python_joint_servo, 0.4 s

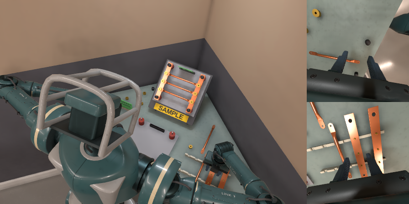R joints 96 79 -123 121 -103 66 44, 337 -352 65, 1 1 -100, -1 -100 -1, 43. L joints 96 82 -124 139 69 -71 -24, 270 299 83, 1 -1 -100, -99 -10 -1, 52. Torso joints 484. Base. Camera -228 -315 1178, 56 28 -78, 47 -88 2
right.servo_j([1.683, 1.385, -2.150, 2.110, -1.805, 1.147, 0.774])
right.gripper.move(0.043)
left.servo_j([1.681, 1.433, -2.167, 2.418, 1.198, -1.234, -0.427])
left.gripper.move(0.052)
torso.move(0.484)
base.move(0.000, 0.000, 0.000)

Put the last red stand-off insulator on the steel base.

right.servo_j([1.683, 1.383, -2.150, 2.110, -1.806, 1.148, 0.775])
left.servo_j([1.680, 1.726, -2.089, 2.244, 1.289, -1.257, -0.905])
